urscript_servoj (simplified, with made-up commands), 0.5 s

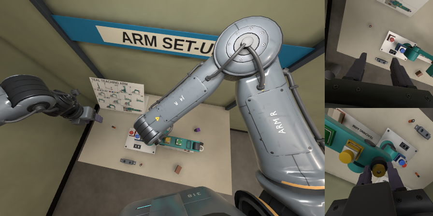R joints 110 -3 -121 121 -53 2 8, 288 17 1082, 0 0 -100, -37 93 0, 38. L joints 119 55 -124 119 -74 10 -38, 420 300 1172, 0 0 -100, -15 -99 0, 55. Torso joints 596. Base. Camera 215 -11 1704, 36 -7 -93, -19 -98 0
right: servoj([1.9191, -0.0602, -2.1132, 2.1037, -0.9191, 0.0374, 0.1324])
right: rq_move(152)
left: servoj([2.0800, 0.9586, -2.1614, 2.0773, -1.2937, 0.1729, -0.6659])
left: rq_move(105)
set_torso([0.596])
set_base([0.000, 0.000, 0.0000])

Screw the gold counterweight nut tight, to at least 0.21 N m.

right: servoj([2.0349, -0.1340, -2.2059, 2.1132, -0.7582, 0.0860, -0.9311])
set_base([0.000, 0.000, -0.0001])
